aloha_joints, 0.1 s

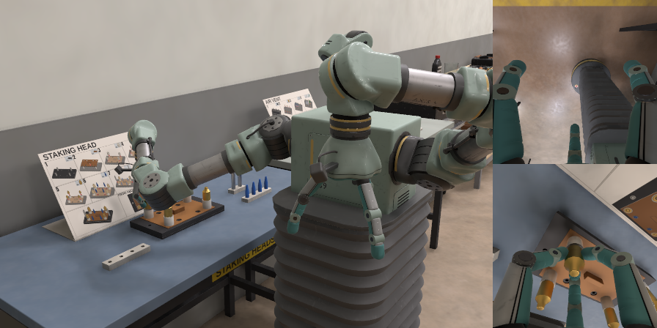R joints 58 38 87 95 52 152 165, 135 -691 79, 0 0 -100, -100 -8 0, 20, tips 0 -19 144, 15 10 143, -15 9 144. L joints 128 38 -105 88 -105 125 -54, 486 229 366, 0 0 -100, 51 -86 0, 142, tips 0 82 147, 71 -41 147, -71 -41 147. Torso joints 392. Base. Camera 1139 569 698, -74 -61 -30, -63 77 -2
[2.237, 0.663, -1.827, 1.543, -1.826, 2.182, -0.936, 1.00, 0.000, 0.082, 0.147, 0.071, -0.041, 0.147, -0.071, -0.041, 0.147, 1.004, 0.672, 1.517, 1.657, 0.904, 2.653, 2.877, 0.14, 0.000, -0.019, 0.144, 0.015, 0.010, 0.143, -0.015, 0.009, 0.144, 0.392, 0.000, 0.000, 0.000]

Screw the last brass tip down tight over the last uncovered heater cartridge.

[2.237, 0.663, -1.827, 1.543, -1.826, 2.182, -0.937, 1.00, 0.000, 0.082, 0.147, 0.071, -0.041, 0.147, -0.071, -0.041, 0.147, 1.011, 0.672, 1.518, 1.655, 0.910, 2.638, 2.844, 0.05, 0.000, -0.018, 0.144, 0.014, 0.010, 0.143, -0.014, 0.009, 0.144, 0.392, 0.000, 0.000, 0.000]
